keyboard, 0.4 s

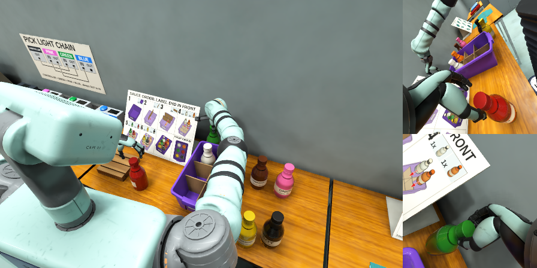R 38 694 858, 0 100 0, 9 0 100, 29, tips 13 18 104, 17 60 105, 3 58 105. L -302 661 649, 1 100 0, -100 1 -8, 58, tips 12 -4 105, 17 -75 106, 3 -74 105. Base. Camera 854, -2 65 76, 100 3 0

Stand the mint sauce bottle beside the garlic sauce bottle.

R> r26 w1 q1 x15
